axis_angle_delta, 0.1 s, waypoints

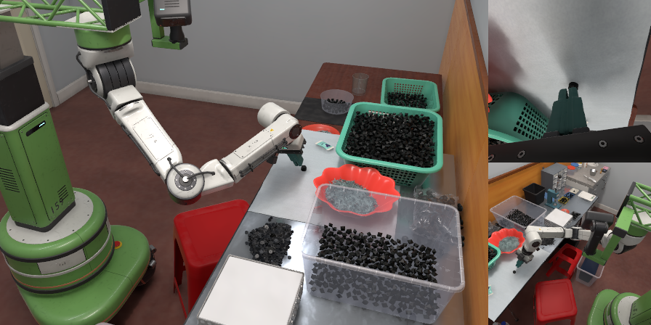R 821 232 781, 28 40 -87, -96 15 -24, 2. Camera 1076 -982 1606, -29 78 -56, 94 33 -2

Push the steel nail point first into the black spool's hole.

position: 0.4 1.6 -0.7; rotation: 0.61 0.40 -0.68 20.6; gripper: 0.3
